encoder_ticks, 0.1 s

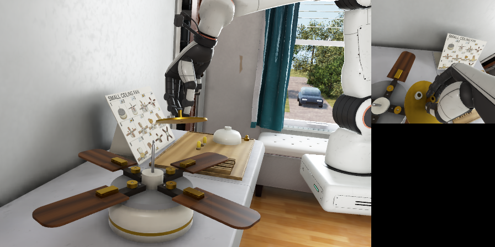R joints -20 6 100 -40 72 58, 592 153 256, -9 28 -96, 65 -71 -27, 9, tips 21 51 176, 33 82 178, 9 80 177, -15 61 79, -31 59 72. Torso joints 417. Base. Camera 497 1046 432, 9 -97 -23, -99 -10 5
1825,2113,3189,1593,2870,2704,9,21,51,176,33,82,178,9,80,177,-15,61,79,-31,59,72,417,0,0,2048

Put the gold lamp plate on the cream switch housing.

1776,2126,3182,1609,2756,2601,0,22,60,173,32,76,176,9,77,176,-15,61,79,-30,59,72,417,0,0,2048
